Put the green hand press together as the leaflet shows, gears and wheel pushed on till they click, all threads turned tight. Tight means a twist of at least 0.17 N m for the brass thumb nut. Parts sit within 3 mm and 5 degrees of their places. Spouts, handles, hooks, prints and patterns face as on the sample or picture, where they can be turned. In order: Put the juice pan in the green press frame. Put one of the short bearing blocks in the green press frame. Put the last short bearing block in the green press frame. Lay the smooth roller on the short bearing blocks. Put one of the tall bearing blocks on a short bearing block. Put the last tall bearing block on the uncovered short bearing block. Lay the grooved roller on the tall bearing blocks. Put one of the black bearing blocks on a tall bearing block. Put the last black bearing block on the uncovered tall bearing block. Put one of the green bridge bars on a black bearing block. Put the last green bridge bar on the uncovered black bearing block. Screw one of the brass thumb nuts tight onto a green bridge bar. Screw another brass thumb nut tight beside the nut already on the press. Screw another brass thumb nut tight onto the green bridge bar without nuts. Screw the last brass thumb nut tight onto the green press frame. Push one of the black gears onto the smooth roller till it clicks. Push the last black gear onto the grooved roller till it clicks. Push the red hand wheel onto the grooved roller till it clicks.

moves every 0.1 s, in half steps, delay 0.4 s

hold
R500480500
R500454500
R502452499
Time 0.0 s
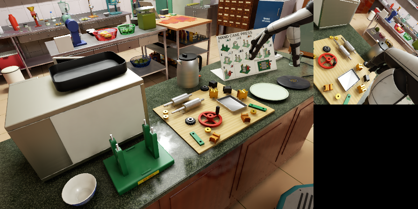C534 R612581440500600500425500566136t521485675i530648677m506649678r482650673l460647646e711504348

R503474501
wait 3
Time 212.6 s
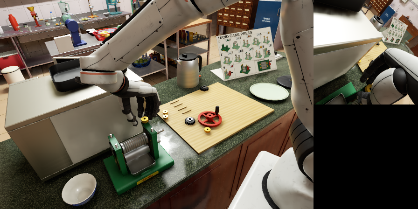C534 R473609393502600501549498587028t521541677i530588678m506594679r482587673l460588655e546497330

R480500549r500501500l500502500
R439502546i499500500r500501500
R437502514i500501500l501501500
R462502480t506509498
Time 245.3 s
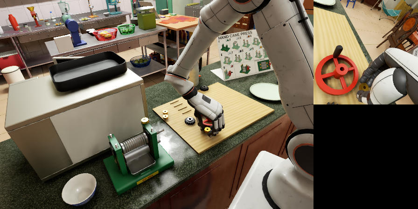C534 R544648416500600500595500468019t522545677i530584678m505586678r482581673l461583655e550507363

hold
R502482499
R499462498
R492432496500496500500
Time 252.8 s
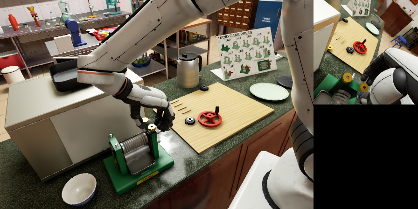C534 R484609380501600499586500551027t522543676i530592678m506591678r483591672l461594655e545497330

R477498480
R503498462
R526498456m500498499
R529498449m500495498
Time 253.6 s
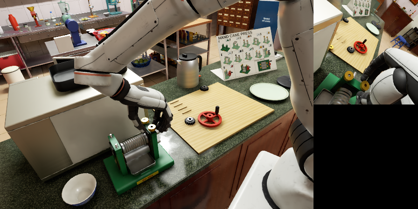C534 R484609378501600500586500551030t522542676i530595679m506591678r483591672l461594655e545497329

R460500563
R451500531t506508499
R469500487
R504498463t500501500
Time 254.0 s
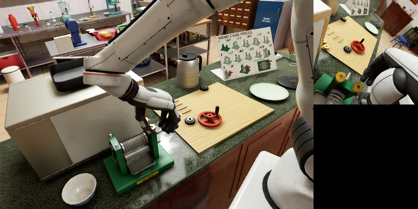C534 R488609379500600499586500551030t517539677i530590678m506590678r483591672l461594655e549496328

R528498455
R528498448
R526498463
R536500493
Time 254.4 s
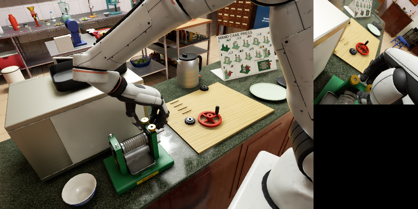C534 R480609384501600499586499551028t522543676i530590678m506594679r483591672l461594655e541499332

R528500520i500496499
R498498533i500499500
R476500540
R479500551
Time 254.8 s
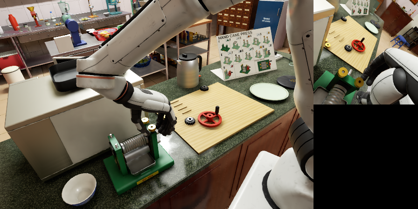C534 R486609375501600500586500551028t521542676i530592678m506591678r483591672l461594655e547496328

R480500542t504504500
R470500508t503506499
R474500479t501502500
R502498463
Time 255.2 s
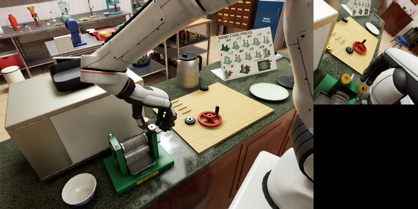C534 R485609382501600499586500551031t519538677i530590678m506590678r483591672l461594655e546497330

R526498456t499499500
R529498449
R528498462m500496499
R538498492m500499500
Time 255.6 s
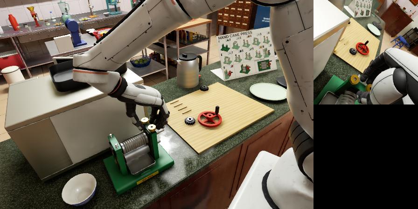C534 R480609383501600499586499551028t522543677i530590678m506594679r483591672l461594655e541499332

R529498519i499496499
R499500534i500499500m500501500
R475500541
R477500552t503502500
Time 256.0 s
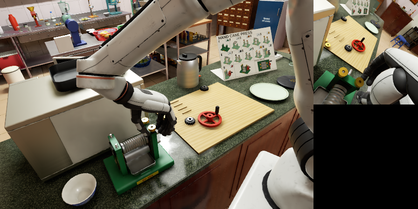C534 R486609375501600500586500551028t521542676i530592678m506590678r483591672l461594655e546496328

R480500542t504504500
R470500508t503505499i500501500
R474500479t501502500
R503498464t499500500
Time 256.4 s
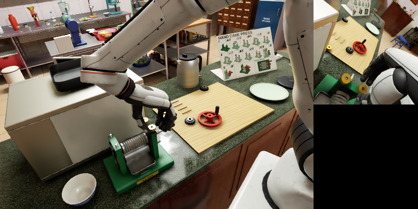C534 R485609382501600499586500551031t519539677i530590678m506591678r483591672l461594655e546497330

R529498457t499499500
R529498449m499495499
R528498462m500496499
R537498490i499495499m500499500
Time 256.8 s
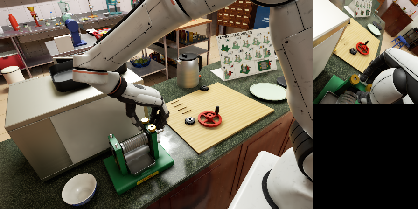C534 R481609382501600499586499551029t522543677i530591678m506595679r483591672l461594655e542499331

R528498517
R492498532m500501500
R469500526i501500500
R478502514
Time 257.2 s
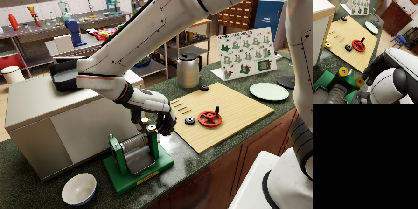C534 R486609375501600500586500551028t521542677i530593678m506590678r483591672l461594655e546496328

Ri500501500
hold
hold
hold
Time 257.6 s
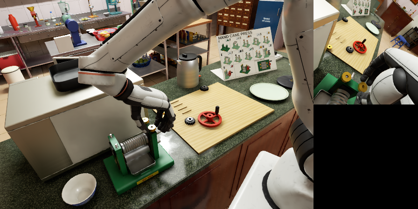C534 R484609380501600499586500551028t521541677i530590678m506591678r483591672l461594655e545497330

R501498526
R500498546
R482500527
R469500490
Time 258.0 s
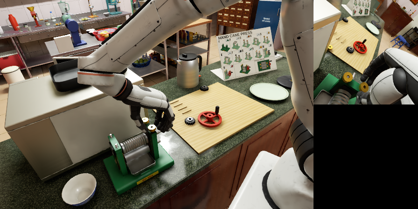C534 R484609380501600499586500551028t521542677i530591678m506591678r483591672l461594655e544497330

R489498466
R521498459
R530498451m500495499
R526496453m500495499
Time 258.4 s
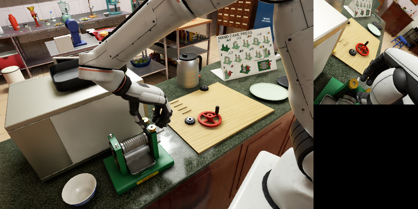C534 R482609386501600499586500551028t521542677i530591678m506591678r483591672l461594655e542499332

R533498478i500497499
R537498509i500494499m500501500
R513500530m500501500
R482500538i500499500
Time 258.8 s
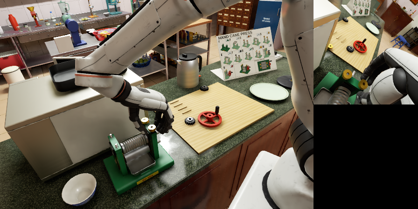C534 R485609376501600500586500551030t521542676i530595679m506590678r483591673l461594655e546497328

R474500547i500501500
R480500549t504504500
R475500524t504505499
R467498491t501504499
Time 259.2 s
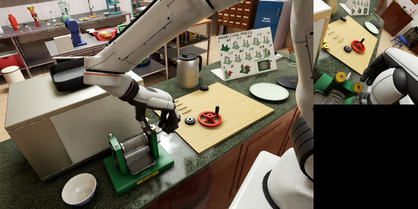C534 R488609379500600499586500551029t519540677i530590678m506591678r483591672l461594655e548496329

R488498467t500501500
R521498459t499499500
R530498451
R526496453m500495499
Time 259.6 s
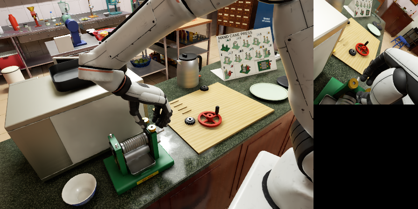C534 R482609386501600498586500551027t522543676i530591678m506591678r483591672l461594655e542499332

R533498478m500499500
R537500509i499494499
R514500532
R482500538i500499500
